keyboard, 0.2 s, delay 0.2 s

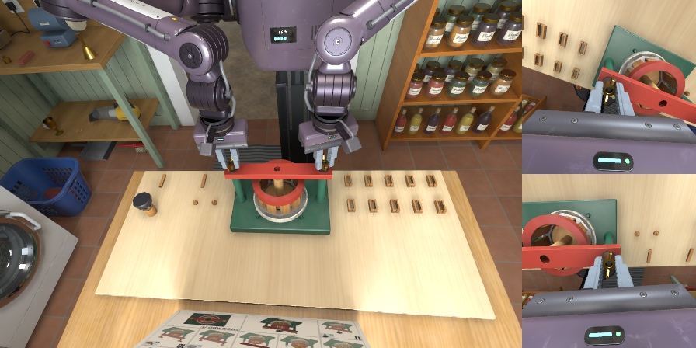R -132 522 441, 0 100 0, -100 0 3, 19. L 92 523 423, 0 100 0, -97 0 -22, 19. Base. Camera 728, -9 79 61, 99 11 0

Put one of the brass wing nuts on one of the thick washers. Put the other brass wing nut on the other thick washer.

R> s1 e25 x19 L> e24 x18
